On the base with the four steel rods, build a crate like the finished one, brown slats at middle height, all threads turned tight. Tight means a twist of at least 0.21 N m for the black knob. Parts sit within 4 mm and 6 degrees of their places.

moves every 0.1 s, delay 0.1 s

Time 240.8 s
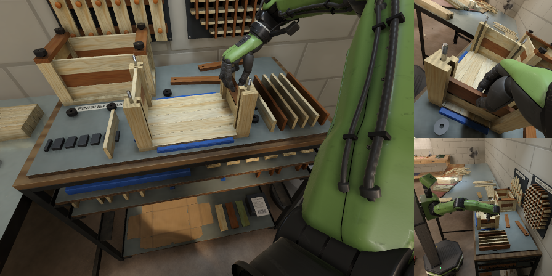C547 R523586379500599484402497483005t515536624i524556625m506557625r490543556e564519329 E465547

hold
hold
hold
R500501499
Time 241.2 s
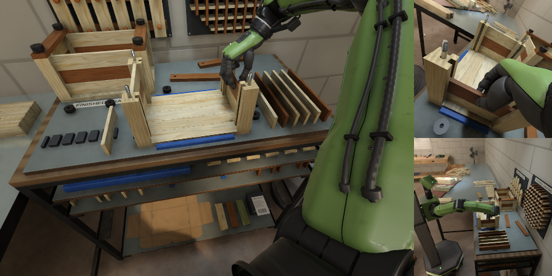C547 R523584379500599484402498483005t515536624i524556625m506557625r490543556e564518329 E465547

Rt501508497i499497499m500496498
Rt500503499i500499499m500499499
Rt500499500i500501500m500501500
Rt500498500i500502500m500502500
Rt500497500i500503500m500503500
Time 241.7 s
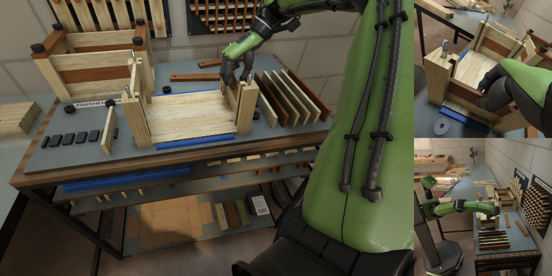C547 R523585379500599484402497483008t515535624i524558625m506558625r490543556e564518329 E465547

Rt500496500i500504500m500504500
Rt500494500i500506500m500506500r500498504
R500500500i500505500r500499505
Rr500499506
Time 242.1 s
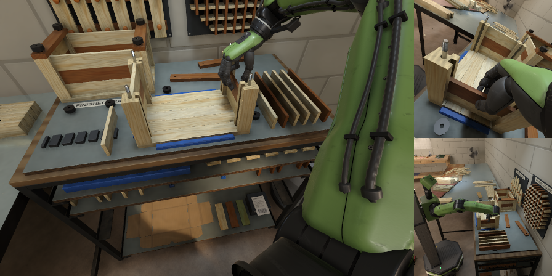C547 R523585379500599484402497483020t514529624i524564625m506564625r490542559e564519329 E465547

Rr500499506
hold
R500496500t501500500r500499503
R500492500i499501500m500501500
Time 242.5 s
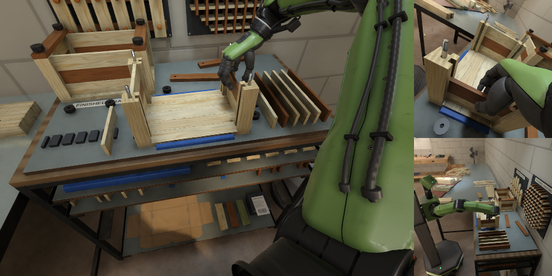C547 R523584379500599483402497483022t515528624i524565625m506565625r490540565e564518329 E465547

R499490500r500500501
R499489500t500504500i500497500m500497500
R500483500t500503499i500499500m500499500
R501477501t500507498i500497499m500497499r500500498
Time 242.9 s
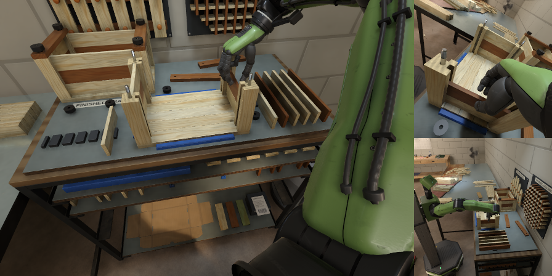C547 R523580379500599484402498483019t515530624i524564625m506564625r490540566e563517328 E465547

R505478504502499500500t500499500i500501500m500501500r500500501e498494498
R509484507503499500500t500502500i500499500m500499500r500500499
R511494509503499500500t501506499i499497500m500497500r500500498
R510500509503499501500t501510498i499495499m500495499r500500497
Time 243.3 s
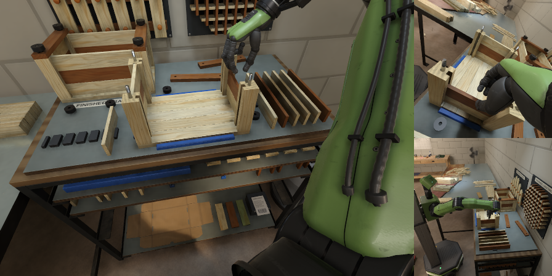C547 R526572382500599487402498481013t515534623i523563625m506562624r490540565e563515327 E465547

R506504505t500497501i500502501m500501501r500500502
R502502502t499499500i501500500m500500501r500500502
Rt499494502i501501501m500501501r500500502
Rt500501500i500499500m500499500
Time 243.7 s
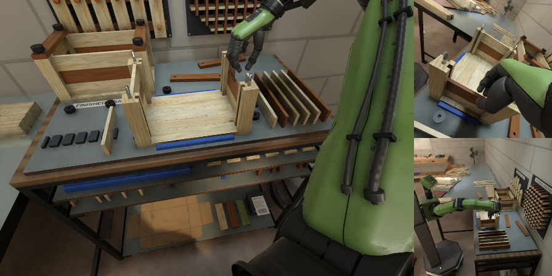C547 R528573384500599489402498481011t515535623i524562625m506561625r490540565e563517328 E465547

Rt500505499i499498500m500497499r500500498 B500500499
R500500500t500498500i500500501m500501500r500500501 B500500492
Rt500496501i500501500m500501500r500500501 B500500483
Ri500501500 B500500480
hold
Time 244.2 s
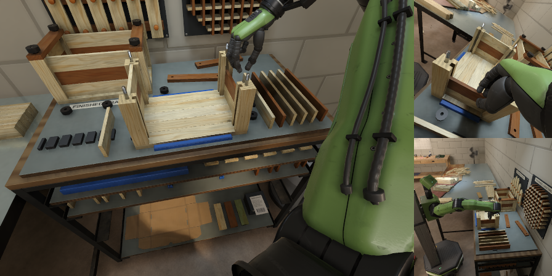C547 R528573384500599489402498481013t515533624i523561625m506561625r490540566e564517327 E465547

hold
hold
hold
hold
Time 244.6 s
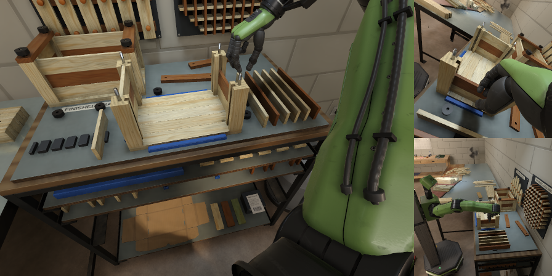C547 R528573384500599489402498481014t515532624i523562625m506561625r490540566e563517328 E465547

R501501500
R505505504501499500500
R511510509503499501500
R519518514505498501500
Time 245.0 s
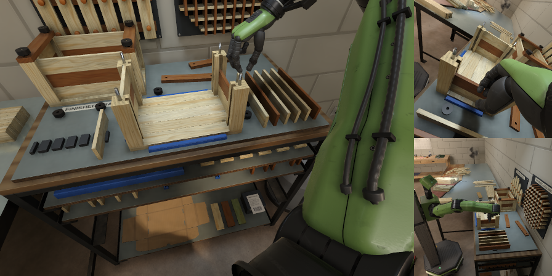C547 R530574385500600490402498480014t515532624i523562625m506561625r490540566e564518329 E465547

R524524516506497501500
R519529512505498500500
R510532507504499500500
R503526503
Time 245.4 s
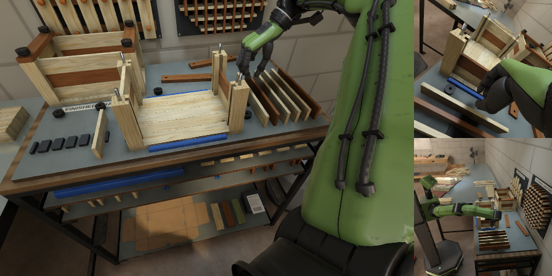C547 R538585390499600497403498477014t515532624i523562625m506561625r490540566e566525331 E465547

R501518501
R500512500
R500508500
R499504500
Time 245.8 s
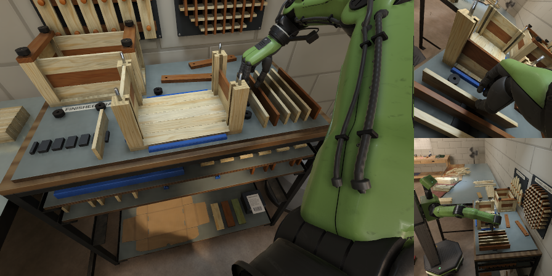C547 R538593391499600499403499477014t515532624i523562625m506561625r490540566e566527332 E465547

R499501500500500500500
hold
hold
R500502501
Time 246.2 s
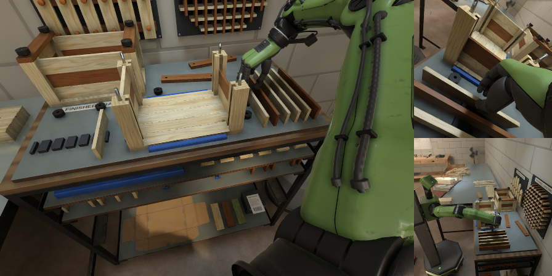C547 R538594391499600499403499477014t515532624i523562625m506561625r490540566e566528332 E465547

R500505501500501499500e499502501
R500507501
R499507500
R499508499
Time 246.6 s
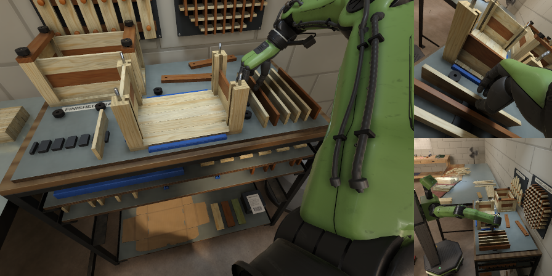C547 R538596391500600499402500478014t515532624i523562625m506561625r490540566e566528333 E465547

R500507500501500500500
R500507500
R500506500
hold
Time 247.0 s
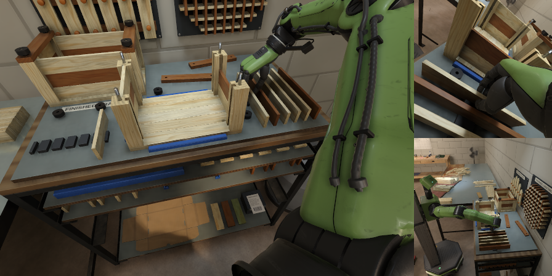C547 R538599391500600500402500478014t515532624i523562625m506561625r490540566e567529333 E465547

R500501500
Rt500504500i500496500m500497500
Rt500505500i500495500m500496500
Ri500495500m500496500
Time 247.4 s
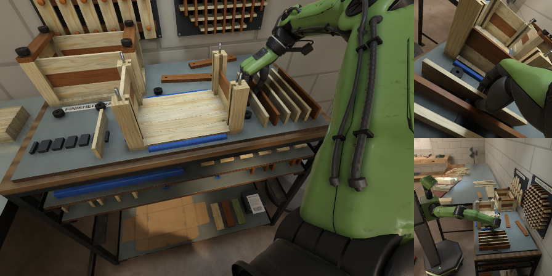C547 R538599391500600500402500478009t515535624i523559625m506559625r490540566e567529333 E465547

Rt500504500i500495500m500496500
Rt500502500i500499500m500499500
Rt500507498i500498499m500498499r500500499
Rt501512496i499496498m499497498r500500497
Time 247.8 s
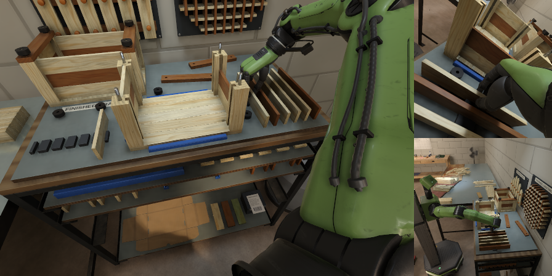C547 R538599391500600500402500478007t515536625i524557626m507558625r490540566e567529333 E465547

Rt501513495i499494497m499495497
Ri499492498m499494498r500500497
Rm500493497r500500497
hold
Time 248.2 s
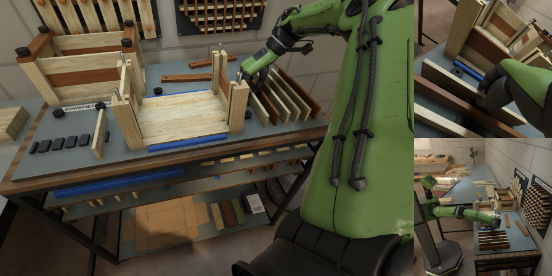C547 R538599391500600500402500478005t515537624i524557626m506557625r490540562e567529333 E465547

Rt501512496r500500497
hold
Ri498494497m500495498r500501497
R500498500
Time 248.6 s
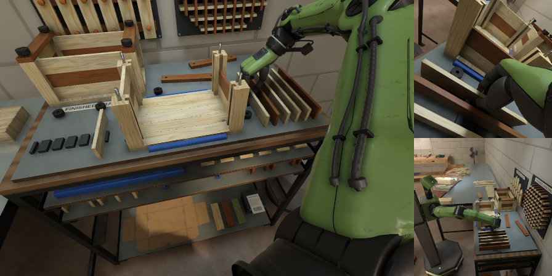C547 R538599391500600500402500478005t515537624i524556626m507557625r490541559e567529333 E465547

R500496500
R499493500t502513496m499495498r500501498
R499492500499500500500
R500490500
